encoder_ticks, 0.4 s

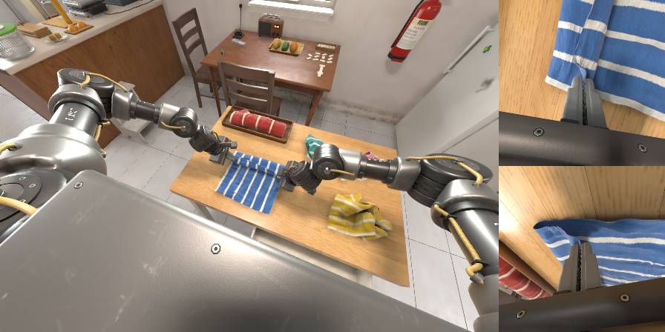R joints 71 11 -103 102 -49 -40 76, 486 30 892, 36 35 -86, -93 7 -36, 2. L joints 78 53 -115 113 -31 -25 -135, 497 263 895, 37 -30 -88, -93 -6 -37, 2. Torso joints 838. Base. Camera 115 26 1520, 50 20 -84, 37 -93 0
2861,2177,872,3203,1485,1588,2907,2,2939,2648,742,3334,1701,1763,516,2,838,0,0,2048

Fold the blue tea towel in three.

2824,2167,841,3211,1521,1503,2885,0,2872,2660,736,3341,1796,1702,442,0,838,0,0,2048
